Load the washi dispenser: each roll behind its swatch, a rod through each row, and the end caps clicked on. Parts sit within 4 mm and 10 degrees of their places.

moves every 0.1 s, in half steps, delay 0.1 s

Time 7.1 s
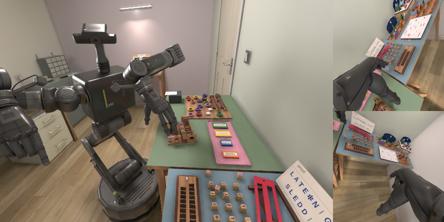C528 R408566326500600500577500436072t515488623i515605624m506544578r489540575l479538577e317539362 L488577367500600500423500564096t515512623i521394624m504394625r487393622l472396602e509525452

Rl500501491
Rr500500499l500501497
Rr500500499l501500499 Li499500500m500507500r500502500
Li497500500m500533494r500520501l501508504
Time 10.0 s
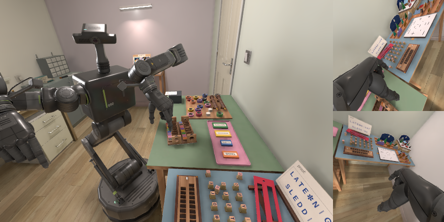C528 R409570325511599510571499430051t515499625i515588625m506543575r490540566l479539560e315540365 L494578377500600496420503560052t515501625i515412625m506456574r490460566l478461560e516526462

R505530490523518473500t500511500i500488500 L556512597489484502500t500499500i500502500e545506597
R504530491523520473500t500512500i500488500 L560514602489484502500t500491501i501511500m500500499r500500499l500499499e542510608
R504530491523520476500t500511500i500494500 L560516602491484501500t500498500i500501500m500501500r500499500e538520609
R504522491518516479500t500510500i500495500 L560514602491484501500t500497500r500500501l501500500e529522610
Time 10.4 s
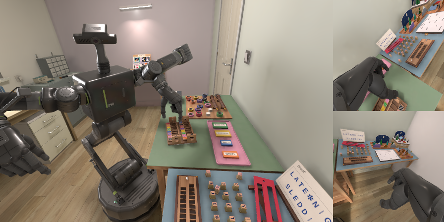C528 R410575323529593522562499422033t515511625i515575626m506543575r490540566l479539560e312541368 L504581394500599489415505552042t515494625i516419626m506456574r490460565l478461559e523527477

R503516493512510485500t500509500 L558516600489484502500t500499499m500500501r500500501e522530614
R501508497t500505499i501490498m500500499r500500499l500500499 L558516600489484502500t500496500i500505500m500499500e515534621
Rt500500499i500499500r500500499 L557514599489484502500t500486499i501517498m500500497r500500497l500500498e504538618
R502498503500500500500t500501500i500499500 L560514599489484502500t500498500i500502500m500500499r499500500l500500499e492542623
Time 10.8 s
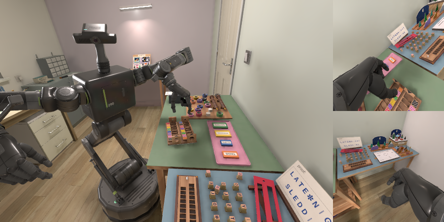C528 R411579322538588527557500418020t515520624i516569625m506543574r490540566l479539560e311541369 L516584414501598481409508541039t515491625i515418626m506456574r490460566l479461560e528533501

Rt501512498i501491498m500500498r500500499l500500499 L560514599488484500500t500503500i500493500m500500501r500500501l500500501e483550627
Rt500501500i500501500m500500501r500500501l500500501 L560516599490484499500l500500501e474556628
Rt499499501l500500501 L558516600489482502500e460556624
Ri499507501 L558516600489482502500
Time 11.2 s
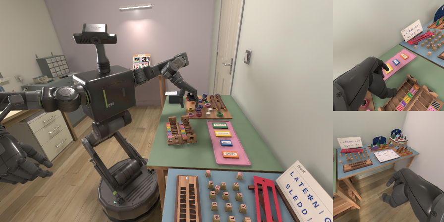C528 R411578322539588527557500418015t516525623i516567625m506543574r490540566l479539559e311541369 L528587433503596474405511530040t515491625i515416625m506456574r490460566l479461560e525543527

L560516599489482502500
L560514599488484500500
L559516598488484500500
L560516599488482500500
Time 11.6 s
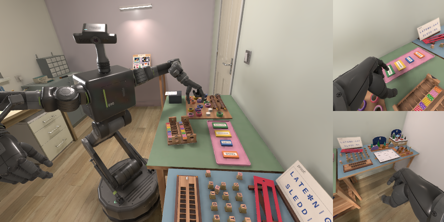C528 R411578322538588527557500418021t515521625i515571625m506543575r490540566l479539560e311541369 L541591456505594465402512516041t515491625i515415625m506456574r490460566l479461560e508559555

L559516598489482502500
L559516598489482502500e421546555
L560516599488482500500e423546546
L560516595488484500500e431540536
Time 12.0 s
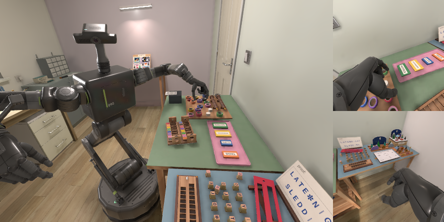C528 R411578322538588527557500418021t515521625i515571625m506543575r490540566l479539560e311541369 L552594473509591460401511504041t515491625i515415625m506456574r490460566l479461560e496566565

L561516596488484500500e439532527
L561516596489482502500e449528520
L558516596489482502500
L558516596488482500500
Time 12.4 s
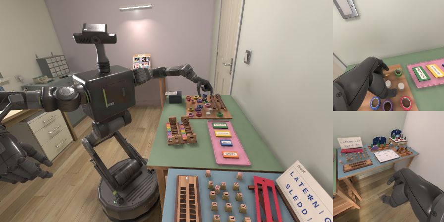C528 R411578323538588527557500418021t515521625i515571625m506543575r490540566l479539560e311541369 L566598496514587453401510490041t515491625i515415625m506456574r490460566l479461560e481574572

L559516598488482500500e470512509
L558516596489484502500e482512505
L561516596489484502500e489510502
L560516595488482500500e497506499
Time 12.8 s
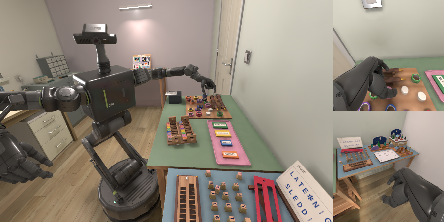C528 R411578323538588527557500418021t515521625i515571625m506543575r490540566l479539560e311541369 L577601515518583447403508478041t515491625i515415625m506456574r490460566l479461560e477576573

L560516595488482500500e503504498
L559516598490482499500e511504495
R501500497 L559516598491484501500e519502493
L558516596491484501500e527500490
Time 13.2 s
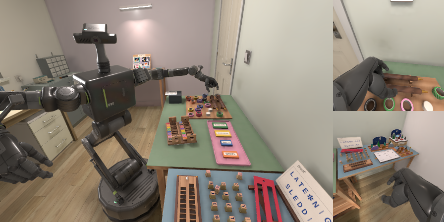C528 R411578323538588527557500418021t515521625i515571625m506543575r490540566l479539560e311541369 L588604533524579444406506467041t515491625i515415625m506456574r490460566l479461560e478577573

L561514596488484500500e532498487
L560516595488484500500e541494483
L556518592491484501500e544494479
L548530576494486502500
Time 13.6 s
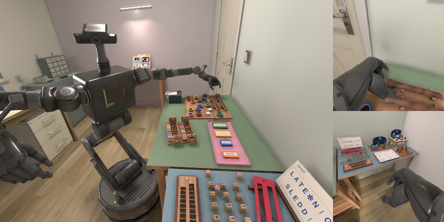C528 R411578323538588527557500418021t515521625i515571625m506543575r490540566l479539560e311541369 L601608555530574440410501456041t515491625i515415625m506456574r490460566l479461560e487576569

L537544559496488500500
L521546534
L509540514
L502522499500498500500
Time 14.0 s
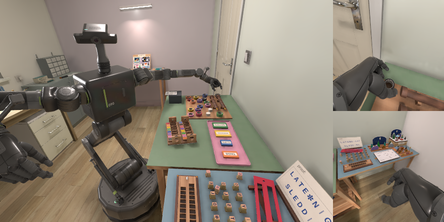C528 R411578323538588527557500418021t515521625i515571625m506543575r490540566l479539560e311541369 L607616563533573440412500452041t515491625i515415625m506456574r490460566l479461560e492576566

L501508497
hold
hold
hold
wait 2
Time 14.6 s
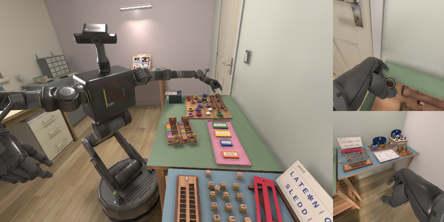C528 R411578323538588527557500418021t515521625i515571625m506543575r490540566l479539560e311541369 L607618563533573440413500451041t515491625i515415625m506456574r490460566l479461560e493576565

R502502496 L501496494
hold
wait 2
L501510497
L501524497
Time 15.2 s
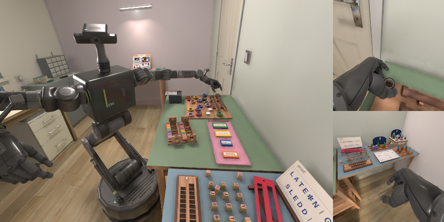C528 R411578322538588527557500418021t515521625i515571625m506543575r490540566l479539560e311541369 L607618563533573440413500451041t515491625i515415625m506456574r490460566l479461560e493576565

L500534496
L498534497
L499532498
L501524497
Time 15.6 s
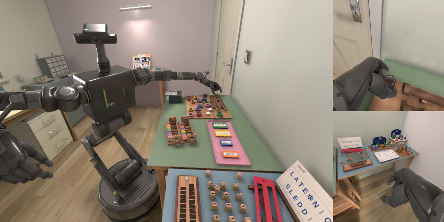C528 R411578322538588527557500418021t515521625i515571625m506543575r490540566l479539560e311541369 L607624563533573440413500451041t515491625i515415625m506456574r490460566l479461560e493578565

L501514497
hold
hold
hold
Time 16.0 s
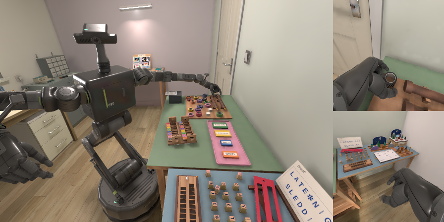C528 R411578322538588527557500418021t515521625i515571625m506543575r490540566l479539560e311541369 L606627563533573440413500451041t515491625i515415625m506456574r490460566l479461560e494580564

hold
Lt500497500i500503500
Lt500495500i500505500
Li500505500
Lt500496500i500505500
Lt500497500i500505500
Lt500497500i500505500
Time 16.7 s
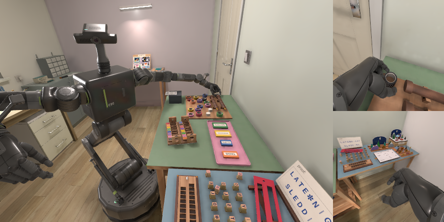C528 R411578322538588527557500418021t515521625i515571625m506543575r490540566l479539560e311541369 L606627563533573440413500451032t515486625i515421625m506456574r490460566l479461560e494580564

Lt500497500i500505500
Lt500496500i500505500
Lt500495500i500505500
Lt500495500i500505500
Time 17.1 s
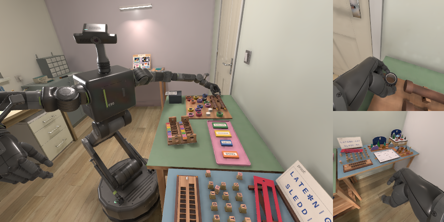C528 R411578322538588527557500418021t515521625i515571625m506543575r490540566l479539560e311541369 L607627563533573440413500451026t515483625i516427626m506456574r490460566l479461560e494580564

Lt500495499i500505499m500500499r500500499
Lt501489498i501511498m500500497r500500497l500500498
Lt501484497i502516496l501500497
Lm500500497r500500497
Lt501483497i502517496m500500497r500500497l501499497
Lm500500497r500500497
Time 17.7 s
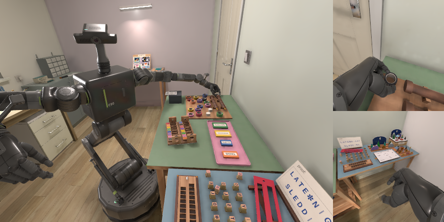C528 R411578322538588527557500418021t515521625i515571625m506543575r490540566l479539560e311541369 L607627563533573440413500451024t515481624i516429625m506456571r490460563l479461557e494580564

L501496497m500500497r500500497l500500498
L501482497m500500497r500500497l500500498
L498464494
L490440480504502502500m500500497r500499497l500499498e477484517
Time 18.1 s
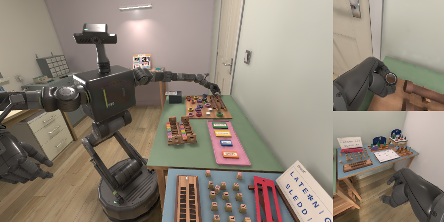C528 R411578322538588527557500418021t515521625i515571625m506543575r490540566l479539560e311541369 L607625563533573440413500451024t515481625i516429625m506456567r490460559l479460554e493578565

L477426460509504504500
L459438436517504504500i501516496m500500497l500499498
L445462412520506506500m500499498r499499499e450482529
L437480400523506507500e457490522
